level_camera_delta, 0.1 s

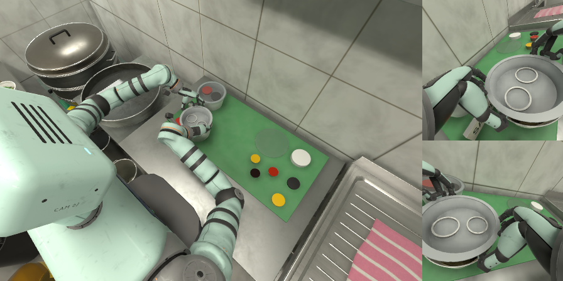R -73 700 441, -10 89 44, 98 0 22, 40, tips 12 3 97, 12 75 97, 5 37 62. L -97 702 555, 10 89 -45, -98 -1 -22, 40, tips 12 -3 97, 12 -75 97, 5 -37 62. Base. Camera 803, -2 87 49, 100 3 0

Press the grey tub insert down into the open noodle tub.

R499509500500503500501t499500500i500500500m500500500 L502509501500503500499i500500500m500500500 B500500500
